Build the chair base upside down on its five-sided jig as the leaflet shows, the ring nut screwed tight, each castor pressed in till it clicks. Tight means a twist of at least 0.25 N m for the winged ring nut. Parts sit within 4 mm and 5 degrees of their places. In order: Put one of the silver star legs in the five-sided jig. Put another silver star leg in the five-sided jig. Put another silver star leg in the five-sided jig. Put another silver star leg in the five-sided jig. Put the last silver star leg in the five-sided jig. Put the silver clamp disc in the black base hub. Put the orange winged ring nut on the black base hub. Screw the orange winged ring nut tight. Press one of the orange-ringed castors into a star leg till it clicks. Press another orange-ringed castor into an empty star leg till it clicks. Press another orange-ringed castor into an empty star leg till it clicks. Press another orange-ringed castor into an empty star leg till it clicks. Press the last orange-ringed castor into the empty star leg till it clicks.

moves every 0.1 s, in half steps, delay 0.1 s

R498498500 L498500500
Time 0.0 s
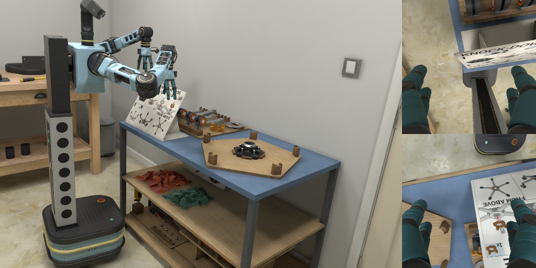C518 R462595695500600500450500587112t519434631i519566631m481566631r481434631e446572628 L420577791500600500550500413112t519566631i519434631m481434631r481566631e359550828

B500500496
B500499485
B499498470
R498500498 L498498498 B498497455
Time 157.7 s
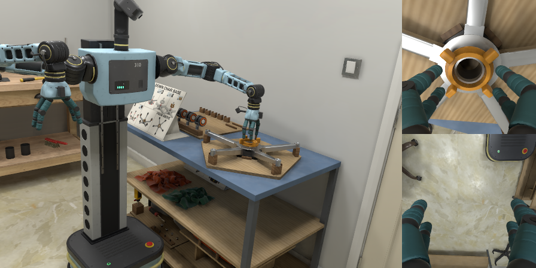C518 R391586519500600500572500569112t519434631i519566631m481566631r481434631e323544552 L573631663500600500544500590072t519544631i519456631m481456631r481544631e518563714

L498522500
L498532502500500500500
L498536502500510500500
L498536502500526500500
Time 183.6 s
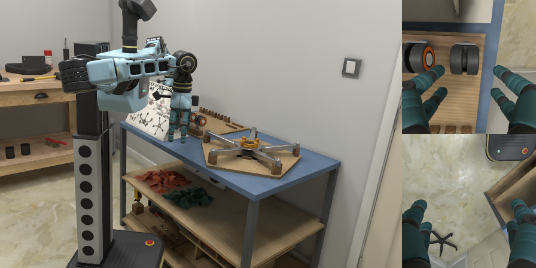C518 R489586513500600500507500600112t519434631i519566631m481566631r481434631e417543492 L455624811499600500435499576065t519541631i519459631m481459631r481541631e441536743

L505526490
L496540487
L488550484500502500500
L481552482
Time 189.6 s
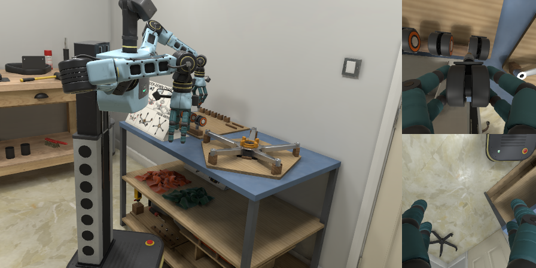C518 R490586513500600500507500600112t519434631i519566631m481566631r481434631e417543492 L504607732497600499564502423042t518528630i519470631m481470631r481529630e437518735

L540512381499622501500
L539518385499620501500
L535520391499614501500
L529522402499602501500e569558510
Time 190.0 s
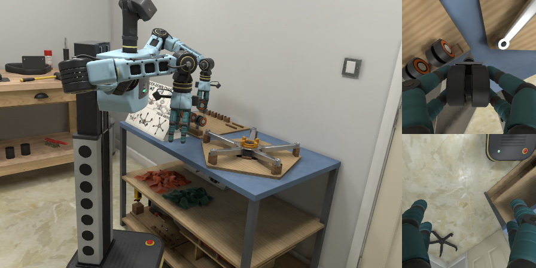C518 R490586513500600500507500600112t519434631i519566631m481566631r481434631e417543492 L511610714495600502500502400042t518528630i519470631m481470631r481529630e445527739

L525524415497586500500
L518526434497566500500
L513526450499548499500
L507522469499530499500
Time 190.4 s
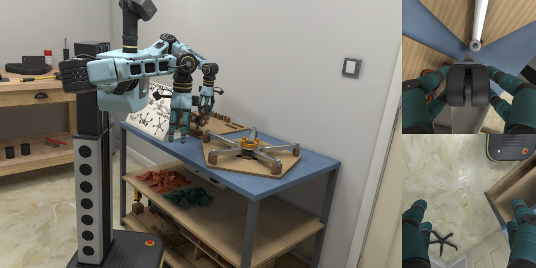C518 R490586513500600500507500600112t519434631i519566631m481566631r481434631e417543492 L515614701496600504455502411042t518528630i519470631m481470631r481529630e457533739

L502518485
L500512494
hold
hold
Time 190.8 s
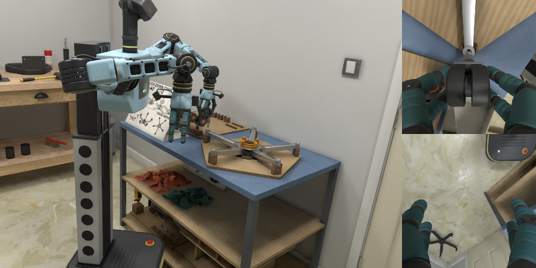C518 R490586513500600500507500600112t519434631i519566631m481566631r481434631e417543492 L516617698496600504446502416042t518528630i519470631m481470631r481529630e461532737

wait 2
L499500501
L499502501
L499508501
L499512501
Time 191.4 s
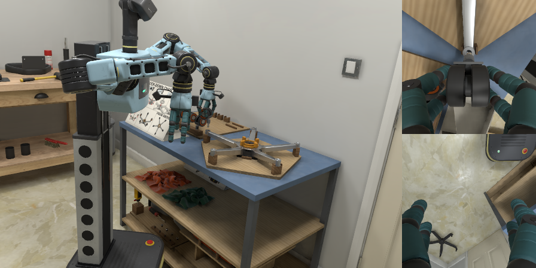C518 R490586513500600500507500600112t519434631i519566631m481566631r481434631e417543492 L517617698497600504446502416042t518528630i519470631m481470631r481529630e461532737

L499516501
L499518501
L499520501
L499520501
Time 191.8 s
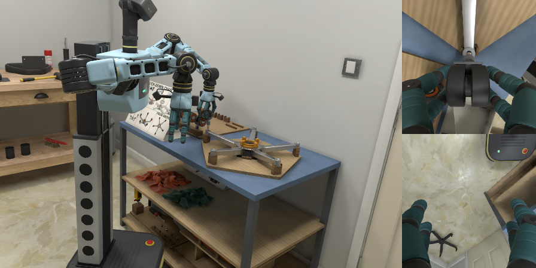C518 R490586513500600500507500600112t519434631i519566631m481566631r481434631e417543492 L517620698496600504446502416042t518528630i519470631m481470631r481529630e462532737

L499516501
L499510501
hold
L497502500
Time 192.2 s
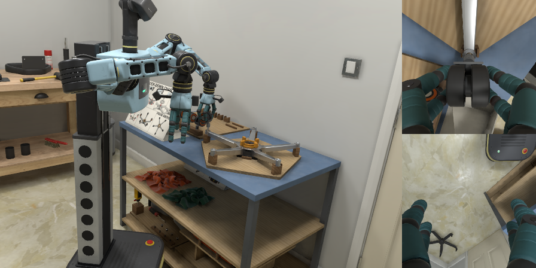C518 R490586513500600500507500600112t519434631i519566631m481566631r481434631e417543492 L517623698496600504447502416042t518528630i519470631m481470631r481529630e464533736

hold
hold
hold
L497500500
L499504501
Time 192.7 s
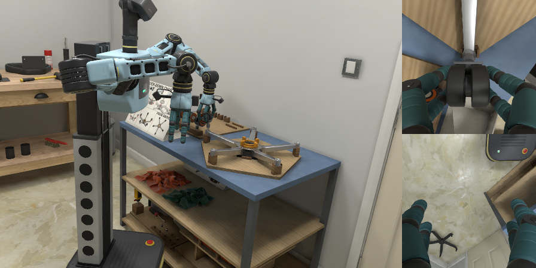C518 R490586513500600500507500600112t519434631i519566631m481566631r481434631e417543492 L517623698497600504447502416042t518528630i519470631m481470631r481529630e464533736

L499512501
L499516501
L497520500
L497518500t501475492i499542480m499542480r499460481
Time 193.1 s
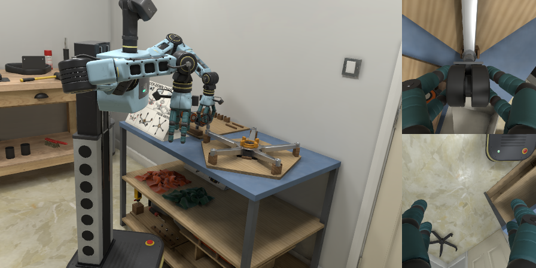C518 R490586513500600500507500600112t519434631i519566631m481566631r481434631e417543492 L517625698496600504447502415042t518528630i519470631m481470631r481529630e465533736

L497514500
L497510500
hold
hold
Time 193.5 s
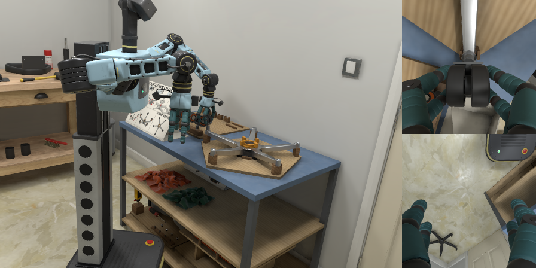C518 R489586513500600500507500600112t519434631i519566631m481566631r481434631e417543492 L517626698497600504446502416042t519528630i519470631m481470631r481528630e466533736

L499504501
L499498501
L499492501
L499488501
hold
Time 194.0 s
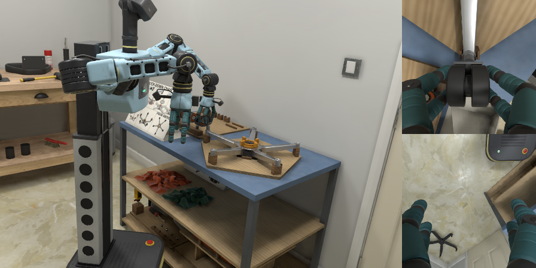C518 R490586513500600500507500600112t519434631i519566631m481566631r481434631e417543492 L517626698496600504446501416042t519528630i519470631m481470631r481529630e465533736

L497488500499500499500
hold
hold
hold
